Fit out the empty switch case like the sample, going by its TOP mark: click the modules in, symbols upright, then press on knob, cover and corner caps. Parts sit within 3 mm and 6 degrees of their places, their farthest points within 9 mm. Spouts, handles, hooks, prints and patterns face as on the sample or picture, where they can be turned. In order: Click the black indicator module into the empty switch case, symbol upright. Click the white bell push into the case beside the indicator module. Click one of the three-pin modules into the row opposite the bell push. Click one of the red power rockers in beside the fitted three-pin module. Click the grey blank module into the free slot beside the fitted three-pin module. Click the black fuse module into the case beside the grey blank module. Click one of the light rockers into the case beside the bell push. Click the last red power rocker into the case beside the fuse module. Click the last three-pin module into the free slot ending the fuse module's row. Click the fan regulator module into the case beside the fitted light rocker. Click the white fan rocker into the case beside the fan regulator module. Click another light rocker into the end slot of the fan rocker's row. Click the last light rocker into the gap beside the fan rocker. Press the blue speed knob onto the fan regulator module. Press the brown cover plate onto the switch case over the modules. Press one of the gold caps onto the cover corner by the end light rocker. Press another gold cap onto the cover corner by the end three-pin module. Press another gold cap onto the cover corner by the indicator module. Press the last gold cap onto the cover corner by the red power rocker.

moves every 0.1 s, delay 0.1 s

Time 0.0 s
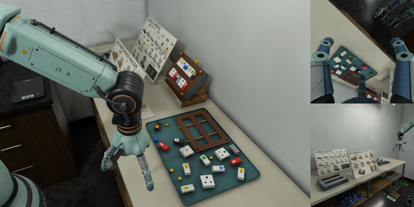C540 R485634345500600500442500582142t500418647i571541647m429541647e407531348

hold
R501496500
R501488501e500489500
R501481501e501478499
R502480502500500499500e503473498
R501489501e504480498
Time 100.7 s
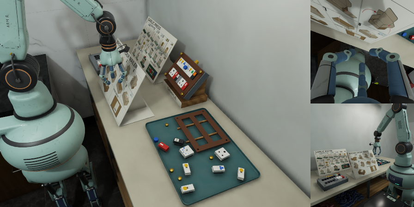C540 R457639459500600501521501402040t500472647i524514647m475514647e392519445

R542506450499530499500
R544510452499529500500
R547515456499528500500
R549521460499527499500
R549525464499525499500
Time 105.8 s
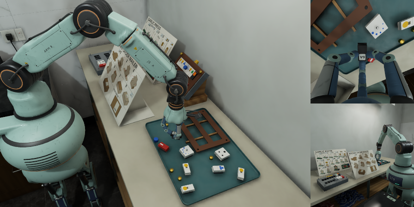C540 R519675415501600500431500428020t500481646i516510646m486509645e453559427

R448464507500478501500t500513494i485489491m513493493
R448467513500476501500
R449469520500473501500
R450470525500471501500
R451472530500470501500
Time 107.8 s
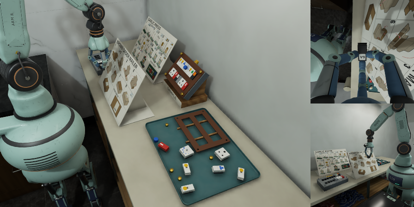C540 R435639498499600498600501508020t500481646i516510646m486509645e386519452

R477511560502464502500
R479513560501464502500
R480514560502466501500
R480516561502467501500
R481518560502469501500
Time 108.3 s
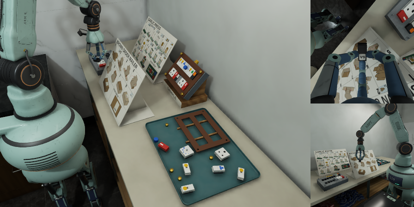C540 R423646529498600499575502567020t500481646i516510646m486509645e390525470

R482520560502470501500m513494494
R484522560502472501500
R485523560501473500500
R485525560502475500500
R486527559502478501500
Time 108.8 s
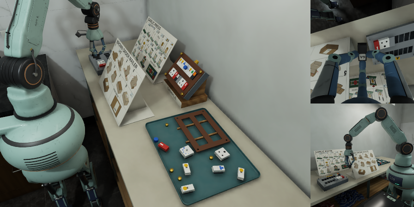C540 R415657561498600498531502595020t500482646i516510646m486509645e392540492

R488529558501482501500
R489529556501487500500
R491528549502493500500
R493525541
R496519529
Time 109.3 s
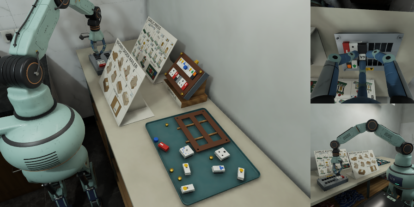C540 R409671589498600499507501600020t500482646i516510646m486509645e392565513

R498514519
R500508510
hold
hold
hold
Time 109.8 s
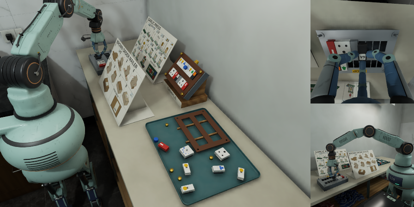C540 R409676596498600500507501600020t500482646i516510646m486509645e392576518

hold
R500501500
R500503501
R501506501
R501507500i484489490m511493494
R501509500
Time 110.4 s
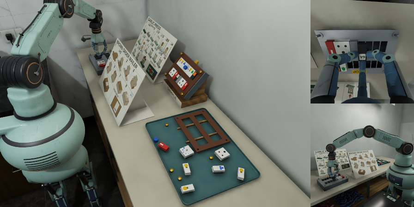C540 R409678596498600500507500600020t500482646i516510646m486509645e392577519

R500510500
R500508500
R500505500501501499500
hold
R499502501500500500500
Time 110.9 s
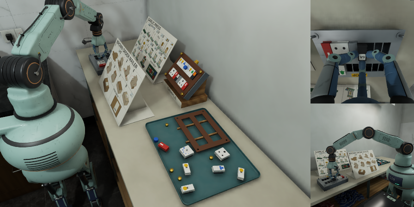C540 R409681596498600500507500600019t500481646i515510645m486508645e392579519

hold
R500502501
Rt500510496i489491494m509496496
Rt500503499i496497498m503499499
Rt500499500i501501500m499500500
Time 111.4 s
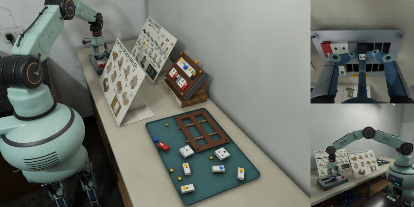C540 R409682596498600500507500600019t500481646i515510645m486508645e392579520

Rt500497500i503502500m497501500
Rt500496500i504502500m496502500
hold
Rt500497500i502501500
Rt500497500
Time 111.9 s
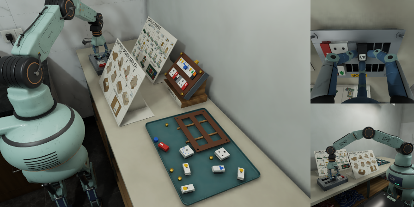C540 R409682596498600500507500600028t500478646i519512646m482510646e392579520

R500499500
R500490500t500497501
R499483500500502500500t500499500m499501500
R496487500500514499500t500500501i501500501m498502501
R493495502499527499500t500503501i499499501m500500501
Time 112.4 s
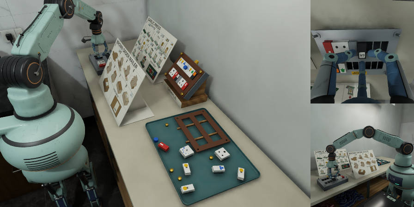C540 R409678596498600500509500600031t500475646i520512646m481511646e392577519

R492499503499534499500t500508497i491494496m510494496
R492501503499532499500t500504500i497498500m503498500
R495500502500520499500t500507498i492495497m508495497
Rt500516492i481489488m519489488
Rt500504499i495497498m505497498
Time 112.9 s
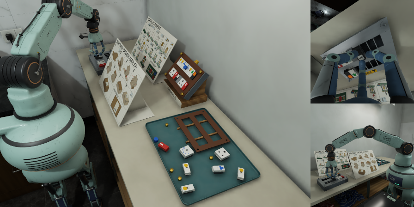C540 R405677597500600500555500583020t500481645i515509645m485508645e390577519

R500501500t500494503i507504504m492505504
R500504500
R500508500
R500510500
R500510500
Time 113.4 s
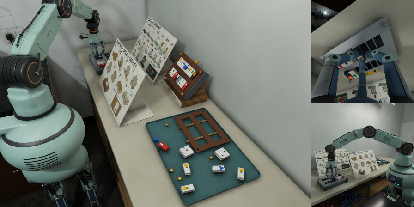C540 R405679597500600500556500583022t500480646i516509646m484509646e390578520

R500510500m499501501
R500510500
R500510500t500499501m498501502
R500513500i499499500m499501501
R500515500t500505498i493496497m505497498
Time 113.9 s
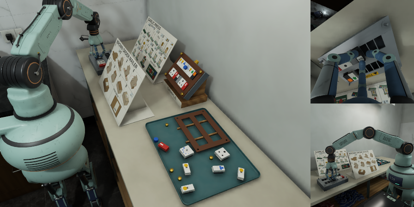C540 R405681597500600500556500583022t500480646i517510646m484509645e390580520

R500517500t500509496i488493494m511494495
R500514501t500510496i487492493m513492494
Rt500510497i490494494m510493494
Rt500495504i510506505m490505505
Rt500490506
